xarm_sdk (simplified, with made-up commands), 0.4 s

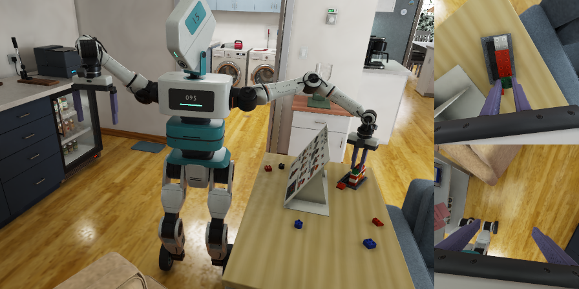R 407 -303 394, 0 0 -100, 0 -100 0, 128. L 31 790 102, 0 0 -100, 55 83 0, 25. Base. Camera 1455 296 812, -90 -12 -41, -15 99 3
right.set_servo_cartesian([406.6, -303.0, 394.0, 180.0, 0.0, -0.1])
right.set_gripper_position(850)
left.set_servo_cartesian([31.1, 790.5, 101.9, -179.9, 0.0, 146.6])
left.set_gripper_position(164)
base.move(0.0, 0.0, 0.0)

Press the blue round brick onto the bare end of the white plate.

right.set_servo_cartesian([406.6, -303.2, 393.6, 180.0, 0.0, -0.1])
left.set_servo_cartesian([31.0, 790.5, 102.7, -179.9, -0.1, 146.6])
left.set_gripper_position(310)
base.move(-0.1, 0.0, 0.0)
